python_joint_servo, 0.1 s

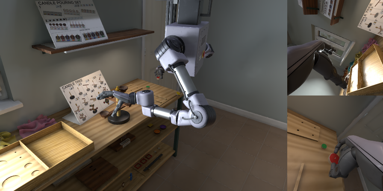R joints -40 60 116 3 -56 86, 341 -520 156, 3 -3 -100, 77 -64 4, 19, tips 15 23 109, 23 69 110, 5 44 65, -12 42 58, -28 40 52. L joints -51 28 135 -74 -40 68, 314 365 309, 59 53 -61, -77 13 -62, 96, tips 15 12 123, 26 -105 124, 5 -106 125, -16 -106 122, -40 -102 103. Torso joints 561. Base. Camera -256 1170 851, 36 -82 -44, -91 -41 1
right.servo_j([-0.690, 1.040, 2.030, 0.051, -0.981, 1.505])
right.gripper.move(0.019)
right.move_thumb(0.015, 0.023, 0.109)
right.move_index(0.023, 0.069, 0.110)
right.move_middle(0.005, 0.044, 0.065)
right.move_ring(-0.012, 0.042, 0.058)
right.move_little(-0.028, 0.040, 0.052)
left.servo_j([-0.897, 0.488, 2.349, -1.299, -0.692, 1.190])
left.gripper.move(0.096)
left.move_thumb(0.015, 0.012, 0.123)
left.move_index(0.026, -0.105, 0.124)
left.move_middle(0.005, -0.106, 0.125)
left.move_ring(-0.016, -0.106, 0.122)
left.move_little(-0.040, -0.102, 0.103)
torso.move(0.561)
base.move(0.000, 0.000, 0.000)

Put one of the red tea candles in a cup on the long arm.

right.servo_j([-0.733, 1.077, 2.076, 0.046, -0.999, 1.552])
right.gripper.move(0.004)
right.move_thumb(0.016, 0.027, 0.108)
right.move_index(0.023, 0.065, 0.109)
left.servo_j([-0.897, 0.487, 2.350, -1.299, -0.692, 1.188])
